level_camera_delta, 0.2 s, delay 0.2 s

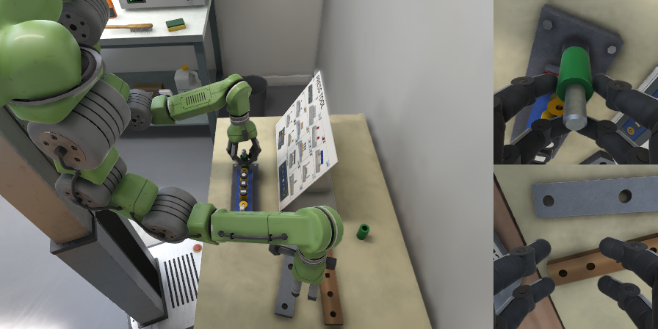R 104 784 281, 2 100 -1, 27 0 96, 39, tips 18 -27 147, 18 27 147, -18 27 147, -18 -27 147. L -45 829 706, 8 97 -24, 95 1 32, 25, tips 19 19 147, 18 -22 147, -18 -8 142, -18 6 142. Base. Camera 927, -4 77 64, 100 5 0

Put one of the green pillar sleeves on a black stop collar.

R580522563497500490501t500500500i500500500m500500500r500500500 L500500500500500500512t500507500i500493500m500487503r500515503 B500500500
